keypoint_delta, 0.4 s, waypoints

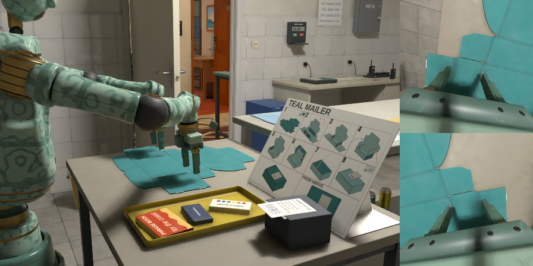R -30 438 1280, 6 100 3, 45 0 -90, 70. L -168 438 1559, 6 100 4, 45 1 -89, 70. Base. Camera 478, 0 25 97, 100 0 0

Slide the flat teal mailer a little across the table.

R498528502501500502501501501 L501528496500499500500500500 B500500500
